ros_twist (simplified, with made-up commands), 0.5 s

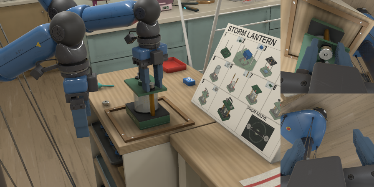R 312 -334 160, 1 0 -100, 0 -100 0, 94. L 506 -115 143, 0 0 -100, -90 -43 0, 35. Base. Camera 404 -1068 539, 6 91 -40, 99 -10 -8

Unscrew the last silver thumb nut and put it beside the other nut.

right_twist: {linear: {x: 0.000, y: 0.000, z: 0.000}, angular: {x: 0.00, y: 0.00, z: 0.00}}
right_gripper: {position: 0.094}
left_twist: {linear: {x: -0.016, y: 0.000, z: 0.000}, angular: {x: 0.00, y: 0.00, z: -1.97}}
left_gripper: {position: 0.015}
cmd_vel: {linear: {x: 0.000, y: 0.000}, angular: {z: 0.000}}
